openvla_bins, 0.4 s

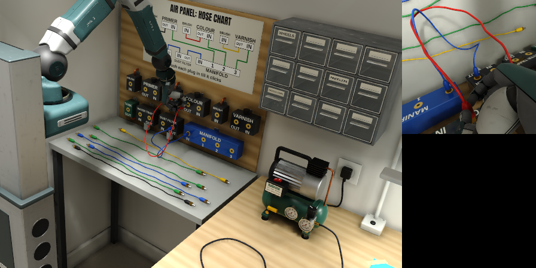R -71 -106 1786, 75 54 39, -64 44 63, 3, tips 18 34 106, 18 58 108, 7 45 63. Camera 897, 10 -90 -43

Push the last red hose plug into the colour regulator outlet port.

130 125 133 126 137 145 0 128 128 128 128 128 128 128 127 129
